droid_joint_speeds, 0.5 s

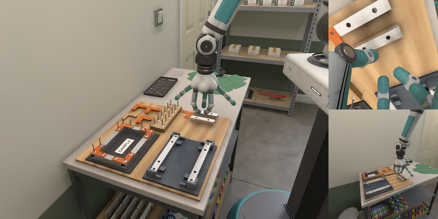R joints 8 27 127 1 26 -85, 463 -51 90, 0 1 -100, 22 97 1, 32, tips 0 -24 146, 113 -37 129, 14 19 146, -14 19 147, -113 -37 129. Torso joints 775. Base. Camera 576 779 560, 4 -87 -50, -100 -3 -3

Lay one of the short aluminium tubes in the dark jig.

[0.08, 0.12, -0.02, 0.01, -0.10, 0.22, 0.80, 0.000, 0.000, 0.000, 0.000, 0.000, 0.000, 0.000, 0.000, 0.000, 0.000, 0.000, 0.000, 0.000, 0.000, 0.000, 0.000, 0.000, 0.000, 0.000]
